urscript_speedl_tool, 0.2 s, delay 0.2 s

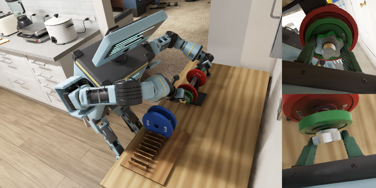R 144 790 908, 53 78 33, 80 -34 -49, 52. L 278 785 1140, -51 0 -86, 67 -63 -40, 49. Base. Camera 884, -8 62 78, 99 13 0

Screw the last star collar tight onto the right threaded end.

speedl(in_tool([0.000, 0.000, 0.000, 0.00, 0.00, 0.00]), a=5) # right
rq_move(157) # right
speedl(in_tool([-0.002, -0.002, 0.000, 0.00, 0.00, -0.14]), a=5) # left
rq_move(109) # left
set_base([0.000, 0.000, 0.00])
